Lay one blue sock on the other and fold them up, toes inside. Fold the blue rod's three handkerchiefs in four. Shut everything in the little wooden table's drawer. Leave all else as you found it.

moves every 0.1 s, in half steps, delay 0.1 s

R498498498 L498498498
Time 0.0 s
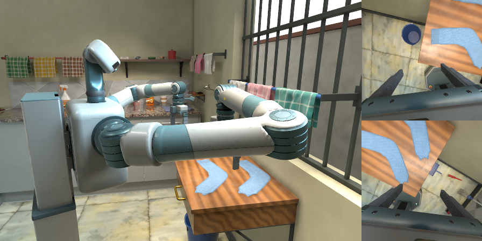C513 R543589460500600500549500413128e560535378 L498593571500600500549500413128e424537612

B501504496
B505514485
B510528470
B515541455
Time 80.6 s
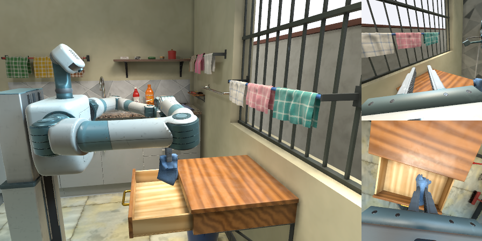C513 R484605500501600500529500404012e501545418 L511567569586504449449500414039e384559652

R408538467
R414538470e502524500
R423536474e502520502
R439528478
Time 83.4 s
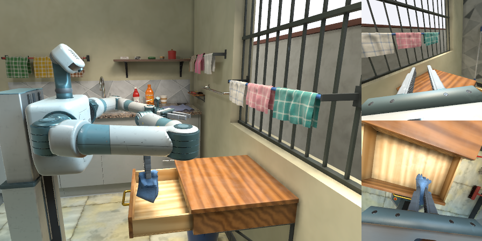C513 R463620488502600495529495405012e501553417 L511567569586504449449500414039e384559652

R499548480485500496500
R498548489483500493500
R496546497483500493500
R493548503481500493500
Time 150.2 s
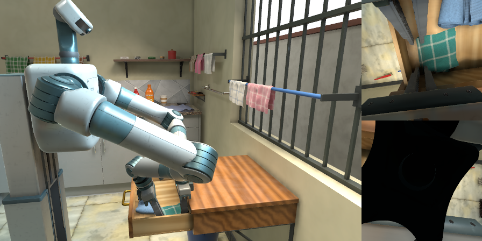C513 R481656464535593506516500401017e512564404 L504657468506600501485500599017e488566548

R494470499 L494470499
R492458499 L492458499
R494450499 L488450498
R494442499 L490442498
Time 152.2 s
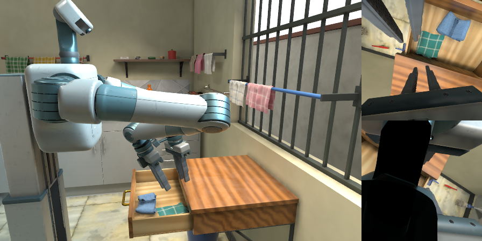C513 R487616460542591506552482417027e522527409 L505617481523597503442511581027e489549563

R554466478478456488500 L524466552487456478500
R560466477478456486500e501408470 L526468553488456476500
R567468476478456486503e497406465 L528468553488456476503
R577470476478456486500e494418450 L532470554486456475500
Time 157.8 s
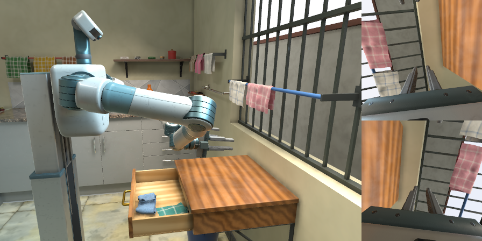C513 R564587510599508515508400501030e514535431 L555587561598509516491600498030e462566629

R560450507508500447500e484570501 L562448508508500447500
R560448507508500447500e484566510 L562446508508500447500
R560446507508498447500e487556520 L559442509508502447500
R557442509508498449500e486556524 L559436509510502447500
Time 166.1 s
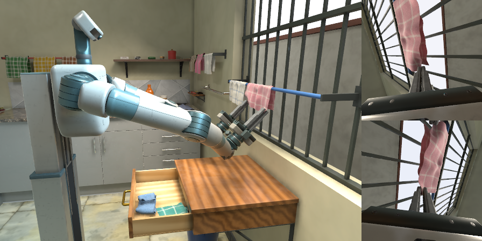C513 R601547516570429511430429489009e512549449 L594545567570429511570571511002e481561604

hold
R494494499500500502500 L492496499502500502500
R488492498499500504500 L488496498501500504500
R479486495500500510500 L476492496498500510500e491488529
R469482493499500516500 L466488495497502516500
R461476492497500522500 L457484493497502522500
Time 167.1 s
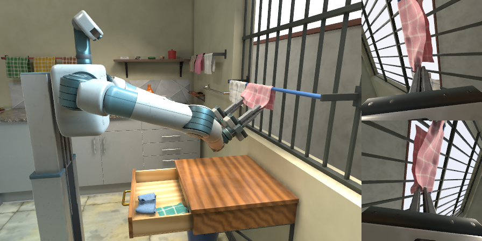C513 R594543515580441512442419491007e514541437 L586543566579441513559580509002e476558617

R451456492496500528500 L449460490498502528500
R457460493496500524500 L457462491496500526500
R470470495497500516500 L470472495497500516500
L484484497
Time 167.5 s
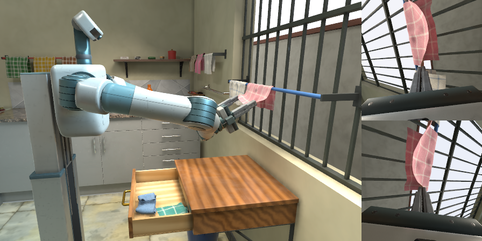C513 R587537514588454513454411492002e514532429 L579538565587453513546588508002e472553625

R494494499
hold
hold
hold
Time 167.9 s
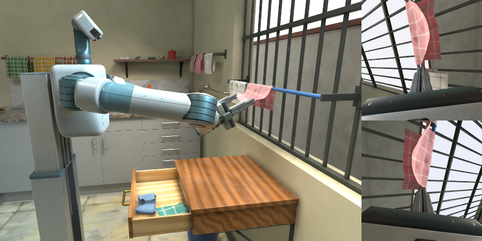C513 R585535513589457514457410493002e514530427 L577536565589456514543590507002e471552627

hold
R494494497500500502500 L494494499500500502500
R490492496499500506500 L490490498499500506500
R483482495498500512500 L482480497498500512500
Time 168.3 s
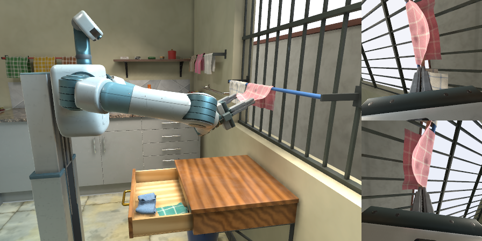C513 R585535514589457514457410493002e514530427 L577536565589456514543590507002e471552627

R474474496497500518500 L474468496497500518500
R467464493496500524500 L466456495496500524500
R462454494496500528500 L460448494496500528500
R460450494495500530500e498438475 L461444492495500530500
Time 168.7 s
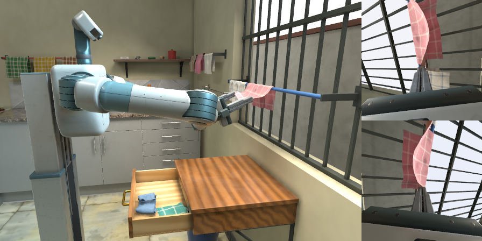C513 R582532513592464514465407494002e514526424 L574532565592464514536593506002e471549629

R462444494495500530500 L461440492495500530500e508438513
R462440494493500531500 L463438492495500532500e511430510
R464436494495500532500 L465432492495500532500e511424510
R464432494495500532500 L465430492495500532500e514420502
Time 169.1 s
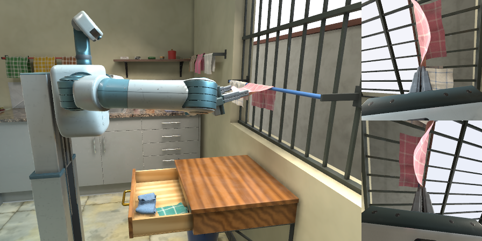C513 R578526512596477515478403496002e514516420 L569525564596477515523597504002e471540632

R466428495495500532500 L465428492495500532500
R466424495495500532500 L467426493495500532500
R468420495495500532500 L469424493495500534500
R470414495495500532500 L471416493495500534500
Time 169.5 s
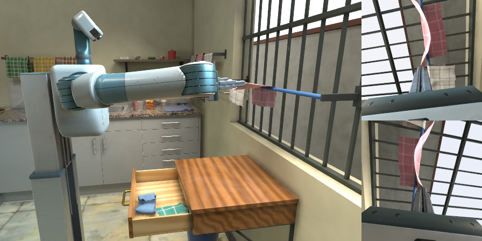C513 R572514511599496515497400499002e512504417 L564513563599496515504600501002e473528633

R472408496495500532500e479410493 L473408494495500534500
R472400496495500534500e475404494 L473400494495500532500
R472396496495500534500e472404498 L472396496495500532500
R472402496495498534500e471414502 L470402495495500532500
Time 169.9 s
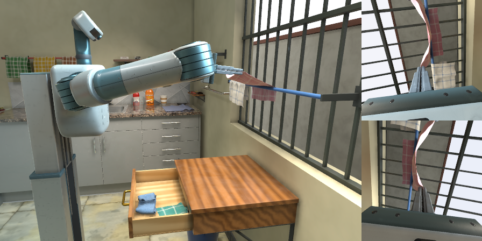C513 R568501511598513515513401502002e509491416 L560500562598513515487599498002e475514631

R468418497495498532500 L469414493495500532500
R462446494495498532500 L463442492495500532500
R455474491495500532500 L457470491495500532500
R445502487495500532500 L445496489495500532500e493446491
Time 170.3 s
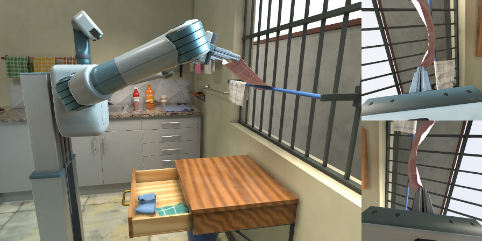C513 R564488510594530515530405505002e505479416 L556487562594530515471595495002e476500628

R436522484495500532500 L435514488495500532500e484442499
R432536483495500532500 L431526489495500532500e477440506
R432544481495500530500 L431534489495500532500e474444510
R438552482496500528500 L437544488496500528500e474452510
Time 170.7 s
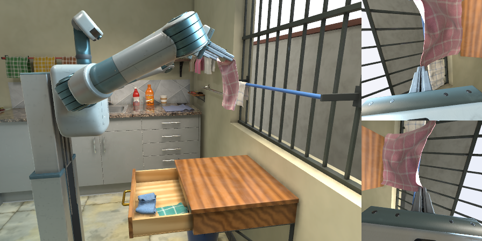C513 R557489508589544514543410507002e503475416 L549487560589543514457590493002e474491627

R444560483496500524500 L443552489496500524500e474458512
R450568484497500522500 L447564488497500522500e473462514
R452576486497500520500 L451572488497500520500e480476513
R454580487497500518500 L454580487497500520500e491494509
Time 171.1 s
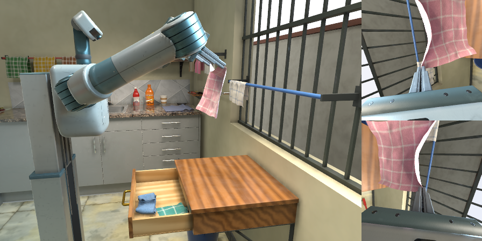C513 R547498505581557513556418509002e503476414 L539495558582556513444583492002e470483629

R456586487497500518500 L456586487497500520500
R457588487497502518500 L458590485497500520500e508522501
R461592488497500520500 L460592485497500520500e501510504
R463590488497500520500 L463592488497500518500e501512504
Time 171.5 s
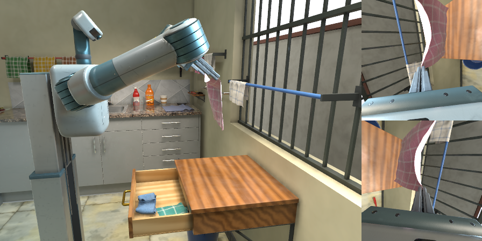C513 R541511503576564512564424510002e504480413 L532508557576564512436577490002e469483630

R465590488497500518500 L463590488497500518500e505520505
R465586488497500518500 L465588490497500518500e512534504
R469586491497500516500 L467588491497500518500e514538502
R471586491497500516500 L471588491497500518500
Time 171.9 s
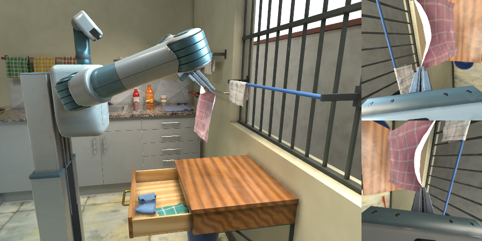C513 R536524502570571511570429511002e506486412 L528521555570570511431571489002e469485630

R471588489497500516500 L471588491497500516500
R473586490497500516500 L473588492497500516500
R473588490497500516500 L473588492497500516500
R475588490497500518500 L475588492497500516500
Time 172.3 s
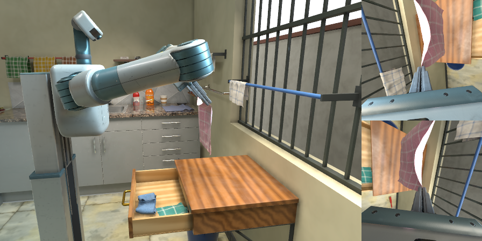C513 R532539500563577510576436512002e508493411 L523536554563577510424564488002e471492631

R477588490497500516500e507548495 L477588492497500516500
R479582491497500516500 L481582495497500516500
R483574493498500514500 L483574495498500514500
R487558494 L486558496
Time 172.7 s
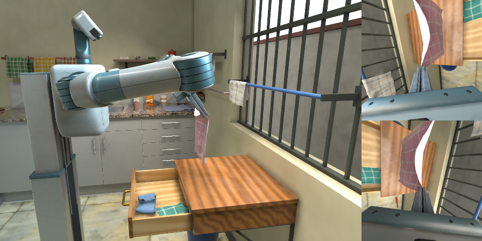C513 R529552499556582509581443513002e509501411 L520550553557582509419557488002e474499630

R490540496499500508500 L490540496497500506500
R494522497 L492522497
R496510499
R496504499 L496502499500500502500
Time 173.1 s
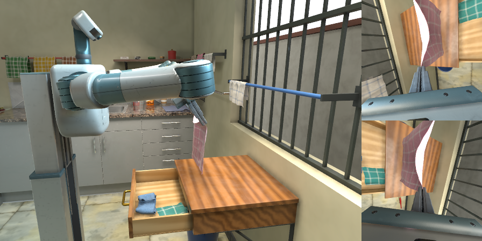C513 R527560498553585508584447513002e510505410 L519557552553584508417554487002e474504631

hold
hold
hold
hold
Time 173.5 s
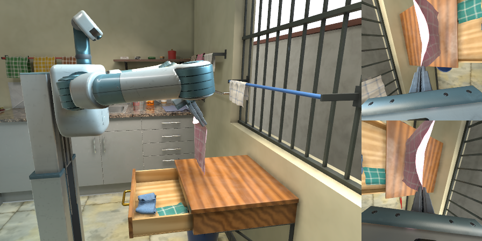C513 R527561498552585508584447513002e510506410 L519558552552585508416553487002e474504631

hold
hold
hold
hold
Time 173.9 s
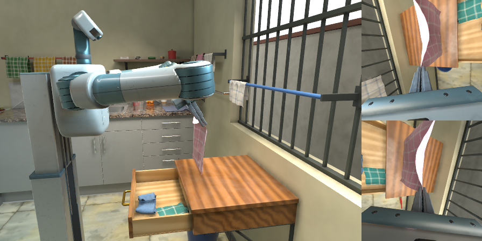C513 R527561498552585508584447513002e510506410 L519558552552585508416553487002e474504631

hold
hold
hold
hold
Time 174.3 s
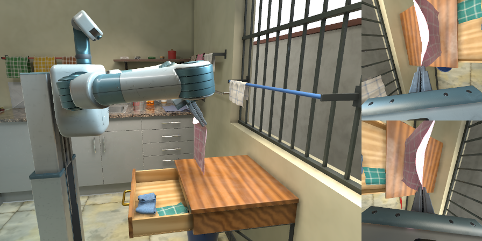C513 R527561498552585508584447513002e510506410 L519558552552585508416553487002e474504631

R496500499 L494502501
R492504497 L492506501
R488512496 L488512502
R483520493500500498500 L481520503
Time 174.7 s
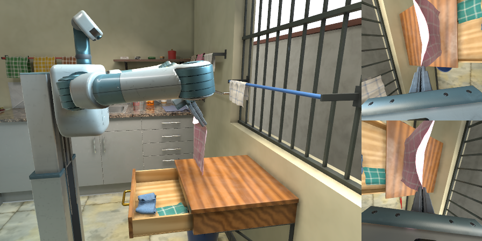C513 R527561498552585508584447513002e510506410 L518558552552585508416553487002e474504631

R479528493 L477528502
R477534490 L475534502
R477538492498500500500 L476538500
R477542492498500502500 L476540500
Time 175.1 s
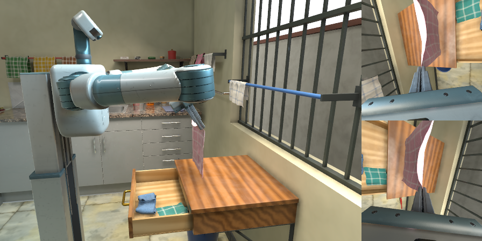C513 R525565497553585509584447513002e510508410 L516562553552585508416553487002e474507631

R478542497 L480542499500500502500
R482542497499500504500 L482544499
R490542498 L490542498499500504500
R500540500499500504500 L498542500e500524502
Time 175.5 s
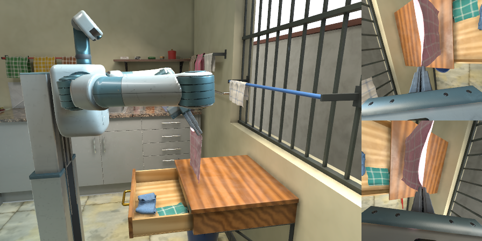C513 R522571496552585508584447513002e510513410 L513568553552585508416553487002e475511632

R512540502 L512538502499500504500
R522538503 L522538503
R530534505500500502500 L528536504
R532534505e499518494 L530534505500500502500e502520502
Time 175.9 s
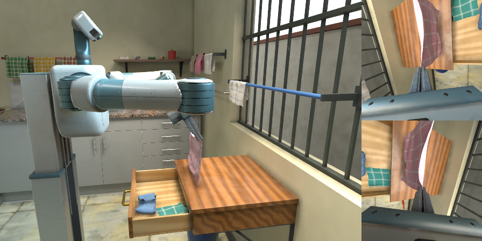C513 R523578497551586507585449514002e510517410 L514575553550586508415551487002e475515632

R532532505 L532532505e500522500
R532532505 L532530505
R532530505 L534530505
R534528505 L534528505
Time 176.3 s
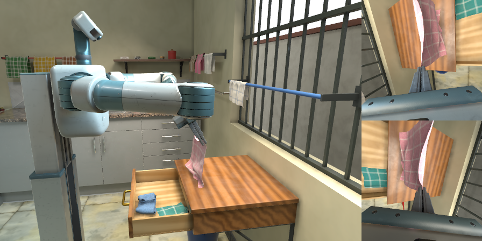C513 R528583497550586507585450514002e510520410 L519580553549587508414550487002e475518632

R534528505 L534530505
R534530505 L534530505
R534530505 L534530505
R534530505 L534530505
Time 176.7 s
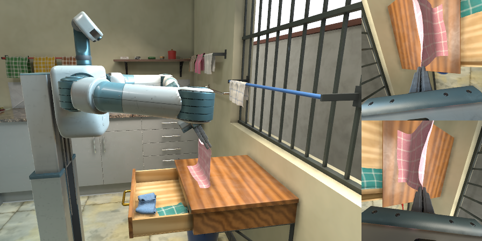C513 R534588498550586507585450514002e510523410 L525585554549587508414550487002e474521632

R532530505 L532530505
R532530505 L534530505
R532530505 L532530505
R532530505 L532530505
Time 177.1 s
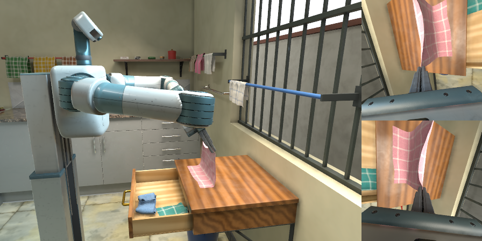C513 R539593499550586507585450514002e510526410 L530590555549587508414550487002e475524631

R532530505e501510506 L532530505
R534530503e501512508 L533530507
R534530505 L534530505
R532530505 L532532505
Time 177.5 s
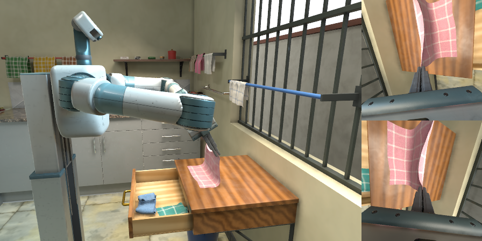C513 R544598500550586507585450514002e510528411 L535595556549587508414550487002e475527631

R532530505 L532530505
R532530505 L532530505
R532530505 L532530505
R532530505 L532530505
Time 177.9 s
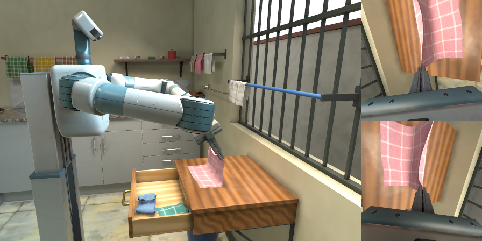C513 R550603501550586507585450514002e510531412 L541600557549587508414550487002e475530630

R530528505 L530528505
R526526504 L526524504
R520520503 L520518503
R512514502 L512512502
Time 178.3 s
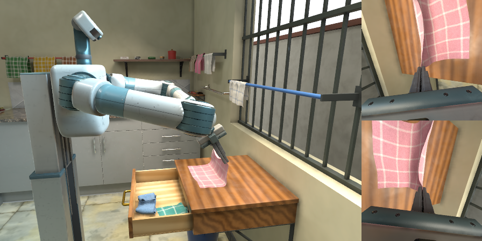C513 R555607502550586507585450514002e510533414 L546605558549587508414550487002e476533628

L506508501
hold
hold
L498498500
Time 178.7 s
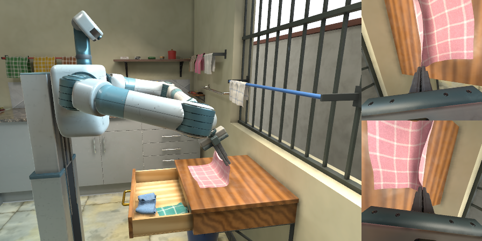C513 R556609502550586507585449514002e510535414 L547607558549587508414550487002e476534628

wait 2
L494498499
R494498497 L488500496
R489500494 L479502495500500498500
R483502491 L469504491
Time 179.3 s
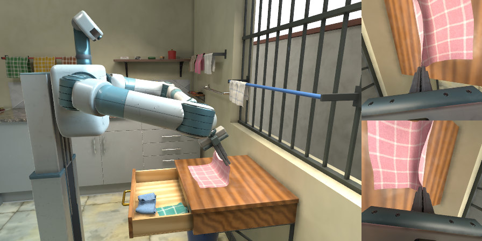C513 R556609502550586507585449514002e510535414 L547607558549587508415550487002e476534628

R477506490502500498500 L461508490
R474508488 L456512487500500498500
R468512487503500496500 L452516486501500496500e498512498
R465516488501500494500 L450518486501500492500e496518499
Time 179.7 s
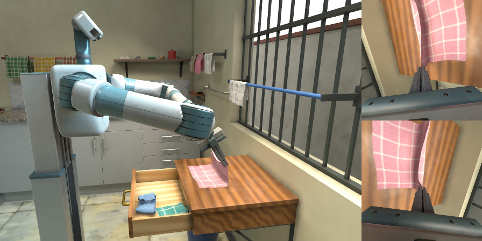C513 R553610500551586508585449513002e510536412 L541608556551586508415551487002e475535628

R461520488501500492500 L450522486502500490500
R459524487502500488500 L451524488502500488500
R457526487502500488500 L451528488502500488500
R456530487502500486500 L454530487502500488500
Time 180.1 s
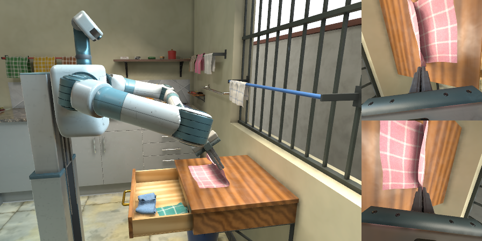C513 R548614498554583509582445513002e508539410 L534612554555583509418556487002e475539629

R457530487502500486500e487534492 L452534486502500488500
R457530487502500486500 L454536487502500486500
R457530487503500484500 L453540488503500484500
R457530489503500484500 L453542488503500484500
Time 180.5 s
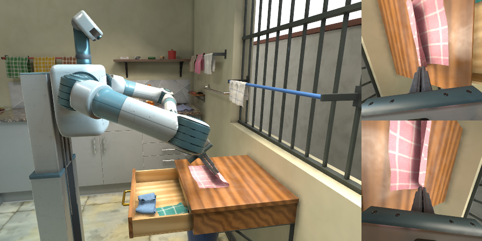C513 R541618496560579510578439512002e506544408 L527617552560579509422561488002e473545628

R455532489502500486500 L453540490503500484500
R457532491502500486500 L453538490502500486500
R457534491502500488500 L453536490502500488500
R455534493502500488500 L457534493502500488500
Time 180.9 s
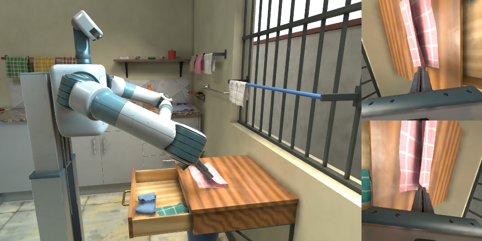C513 R535624495566574511573433511002e503551407 L520624551567574510427567488002e471554626

R459532493 L459532493e490538486
R462530494 L464530494501500494500e494530489
R472524496e493522507 L472524496
R480516497e497512506 L480518497
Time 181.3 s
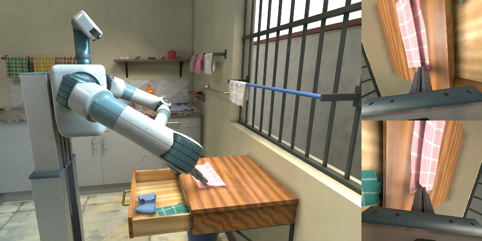C513 R529629494569571511571430511002e500558406 L515629550570571511430571489002e469560625

Re499506506
R492504501 L492504499
hold
hold
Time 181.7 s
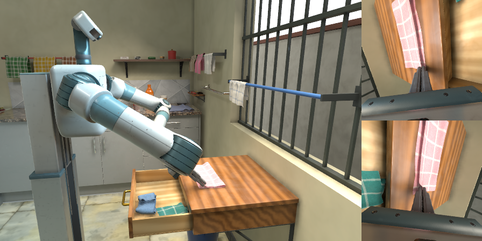C513 R527631494569571511570430511002e500560407 L513631549570571511430571489002e469562624

R498498500500500498500
hold
hold
R498498500
hold
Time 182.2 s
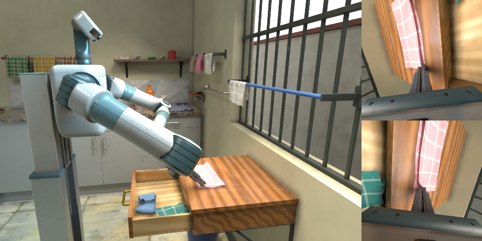C513 R527631494570571511570429511002e500560407 L513631549570571511430571489002e468562624

hold
hold
L500498500
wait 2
R496498499 L496498499
R492498499500500500510 L494498499500500500510
R492496499 L492496499
R494494499 L494494499
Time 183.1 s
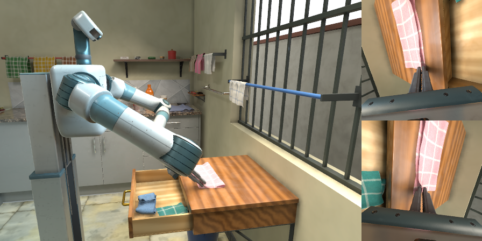C513 R527631494570571512570429511012e500560407 L513631549570571511430571489012e468562624

R494492499 L492492499
R492492499 L490492498
R486494498 L486494498
R482494497 L482494497
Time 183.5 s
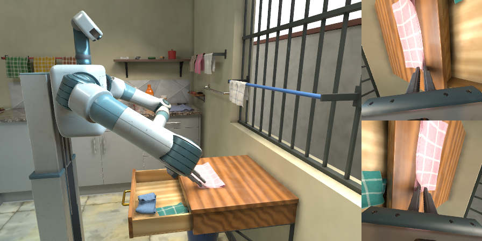C513 R526630493570571512570429511012e500560407 L512630549570571511430571489012e468562624

R478494497 L478494497
R476492496500500500503 L476494496500500500503
R472492496 L474492496
R472490496 L472492496
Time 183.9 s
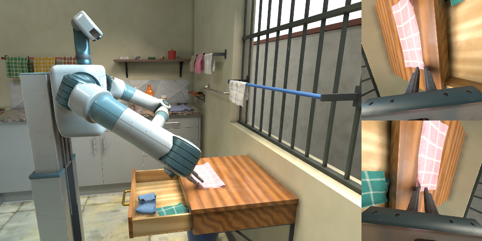C513 R523629493570571512570429511015e499561407 L509629549570571511430571489015e468563624

R478486497500502502500 L478488497502502502500
R488480500503506507504 L486482498503504507503
R495466503506510513500e512474502 L494466497508508515500
R499452506509516518503 L501454496511514522504
